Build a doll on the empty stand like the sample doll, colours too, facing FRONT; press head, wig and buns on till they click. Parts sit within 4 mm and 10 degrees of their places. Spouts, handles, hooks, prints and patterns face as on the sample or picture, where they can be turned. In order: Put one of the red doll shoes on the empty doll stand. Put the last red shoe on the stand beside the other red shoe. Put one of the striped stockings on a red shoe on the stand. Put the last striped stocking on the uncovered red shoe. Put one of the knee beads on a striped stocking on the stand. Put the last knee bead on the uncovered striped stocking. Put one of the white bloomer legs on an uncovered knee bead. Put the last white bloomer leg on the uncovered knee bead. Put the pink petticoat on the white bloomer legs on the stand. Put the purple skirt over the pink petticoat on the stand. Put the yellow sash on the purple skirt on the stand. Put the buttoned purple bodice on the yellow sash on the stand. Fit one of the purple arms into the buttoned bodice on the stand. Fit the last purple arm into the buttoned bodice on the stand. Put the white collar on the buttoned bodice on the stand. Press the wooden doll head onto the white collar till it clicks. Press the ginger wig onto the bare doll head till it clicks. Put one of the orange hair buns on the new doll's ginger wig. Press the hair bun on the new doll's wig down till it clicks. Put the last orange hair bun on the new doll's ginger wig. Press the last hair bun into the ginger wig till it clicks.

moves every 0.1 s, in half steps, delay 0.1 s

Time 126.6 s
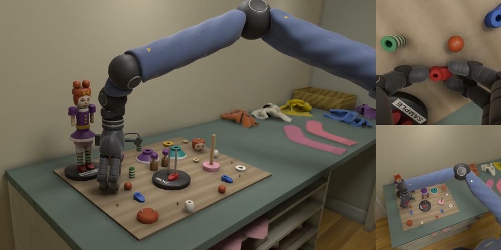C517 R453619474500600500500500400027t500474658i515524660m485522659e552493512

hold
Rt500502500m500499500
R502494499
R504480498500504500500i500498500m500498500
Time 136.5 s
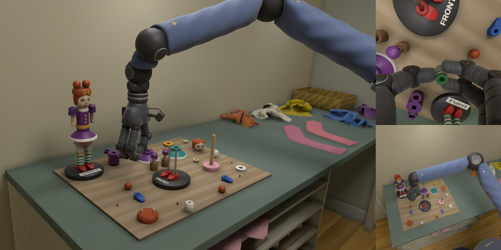C517 R469600489499600500463500407006t500485658i515513659m485515659e567477532

R590434480
R590448480e551460532
R581460480e544466526
R561480484
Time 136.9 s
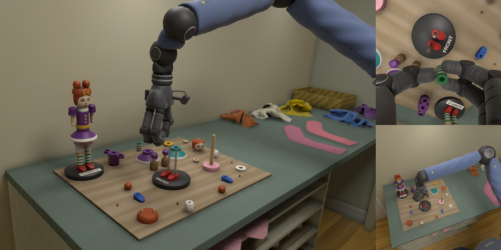C517 R487586485499600500464500407006t500485658i515513659m485515659e580466540

R539498489
R519506494
hold
hold
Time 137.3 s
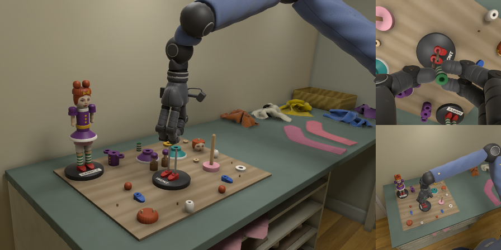C517 R496584484499600500464500407006t500485658i515513659m485515659e584464543

hold
R511504500498500501500
R518508501495500502500
R516512502495500502500
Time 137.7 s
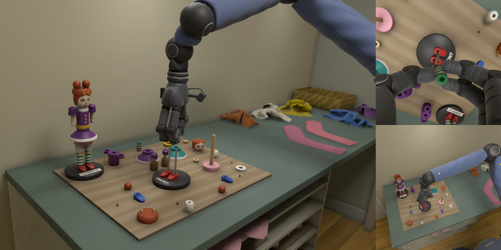C517 R497585484500600499464499407006t500485658i515513659m485515659e585464544

R509510500496500502500
hold
hold
hold
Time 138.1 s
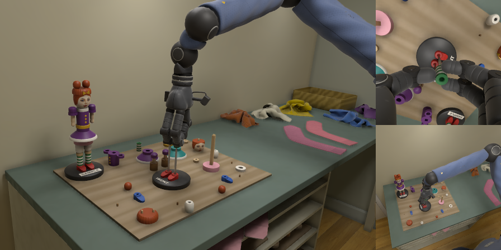C517 R499587484498600496464496407006t500485658i515513659m485515659e587466549

R501498497
hold
R501502497
R501504497
R501508497
